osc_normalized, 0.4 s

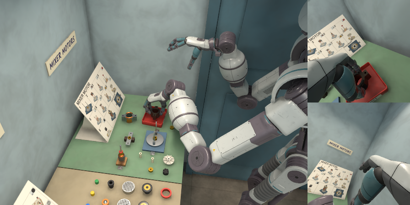R 628 -8 422, 54 21 -81, 82 9 57, 119, tips 21 -14 152, 30 130 154, 6 130 154. L 725 71 55, 0 0 -100, -98 -22 0, 47, tips 21 -24 153, 34 -91 155, 8 -91 155. Base. Camera 86 1158 1156, 40 -66 -63, -85 -52 1

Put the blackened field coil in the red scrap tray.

[0.000, 0.000, 0.000, 0.000, 0.000, 0.000, -1.00, 0.000, 0.000, 0.000, 0.000, 0.000, 0.000, 0.000, 0.000, 0.000, -0.002, 0.005, -0.086, 0.000, 0.000, 0.000, 0.46, 0.000, 0.000, 0.000, 0.000, 0.000, 0.000, 0.000, 0.000, 0.000, 0.000, 0.000, 0.000]
